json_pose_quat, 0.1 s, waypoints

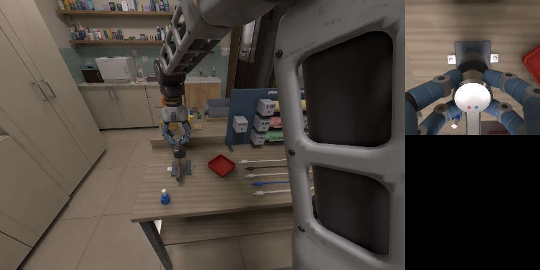R 774 237 171, 0 1 -100, -1 -100 -1, 22, tips 20 -18 145, 18 20 145, -18 18 145, -18 -17 145. Camera 322 181 493, 82 -8 -56, -10 -100 0
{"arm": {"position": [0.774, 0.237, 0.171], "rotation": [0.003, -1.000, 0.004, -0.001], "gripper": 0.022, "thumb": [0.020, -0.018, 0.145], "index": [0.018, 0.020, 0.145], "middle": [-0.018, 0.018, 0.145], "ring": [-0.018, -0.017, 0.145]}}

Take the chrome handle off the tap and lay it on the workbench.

{"arm": {"position": [0.748, 0.300, 0.154], "rotation": [0.003, -1.000, 0.005, -0.001], "gripper": 0.008, "thumb": [0.018, 0.020, 0.120], "index": [0.018, -0.033, 0.105], "middle": [-0.018, -0.032, 0.106], "ring": [-0.018, 0.032, 0.106]}}
